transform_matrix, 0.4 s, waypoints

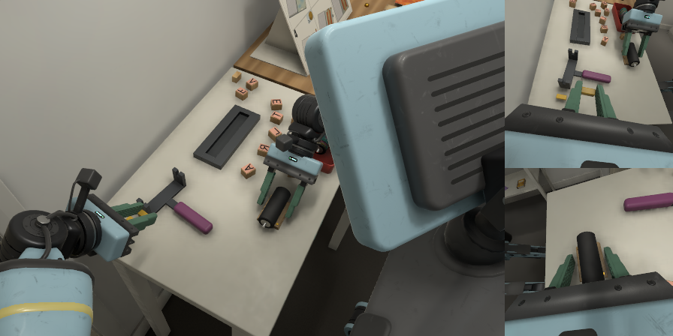R 443 -80 28, -5 73 -68, 100 7 0, 55. L 616 117 110, -7 -77 -63, -100 9 0, 25. Base. Camera 289 324 705, 29 -54 -79, -85 -52 5
right matrix: -0.049 0.998 -0.049 0.443 0.681 0.069 0.729 -0.080 0.730 0.002 -0.683 0.028; gripper: 0.055
left matrix: -0.063 -0.996 -0.071 0.616 -0.631 0.095 -0.770 0.117 0.773 -0.004 -0.634 0.110; gripper: 0.025
base: 0.000 0.000 0.000

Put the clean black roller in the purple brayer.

right matrix: -0.048 0.998 -0.049 0.444 0.681 0.069 0.729 -0.080 0.730 0.002 -0.683 0.028; gripper: 0.000
left matrix: -0.063 -0.996 -0.071 0.616 -0.631 0.095 -0.770 0.117 0.773 -0.003 -0.634 0.110; gripper: 0.000
